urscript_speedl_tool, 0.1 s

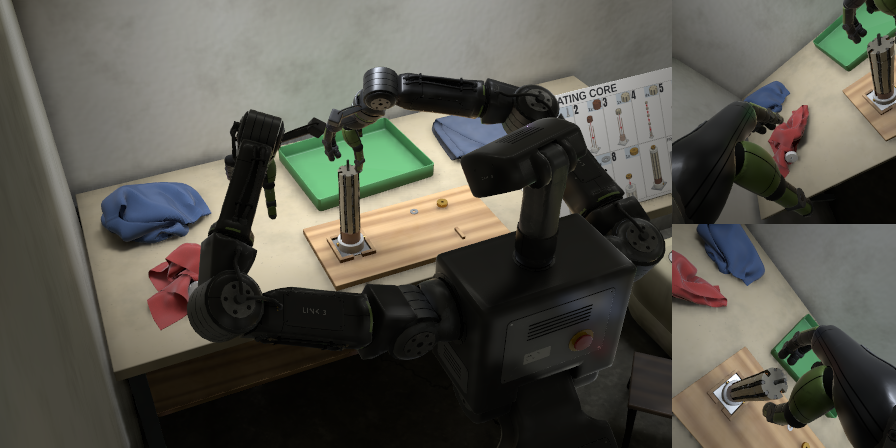R -17 921 1395, 5 100 -3, -66 5 75, 59, tips 15 10 124, 23 84 126, 6 84 126, -10 40 63, -22 39 57. L -171 853 1185, 0 100 0, 37 0 -93, 96, tips 15 12 123, 21 -106 124, 4 -106 125, -13 -107 122, -28 -104 102. Base. Camera 1180, -3 62 79, 100 4 0

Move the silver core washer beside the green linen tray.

speedl(in_tool([0.001, 0.002, -0.121, 0.00, 0.00, 0.00]), a=5) # right
rq_move(99) # right
set_thumb([0.000, 0.000, 0.000]) # right
set_index([0.000, 0.000, 0.000]) # right
set_middle([0.000, 0.000, 0.000]) # right
set_ring([0.000, 0.001, 0.013]) # right
set_little([0.000, 0.000, 0.000]) # right
speedl(in_tool([0.000, 0.000, 0.000, 0.00, 0.00, 0.00]), a=5) # left
rq_move(0) # left
set_thumb([0.000, 0.000, 0.000]) # left
set_index([0.000, 0.000, 0.000]) # left
set_middle([0.000, 0.000, 0.000]) # left
set_ring([0.000, 0.000, 0.000]) # left
set_little([0.000, 0.000, 0.000]) # left
set_base([0.000, 0.000, 0.00])
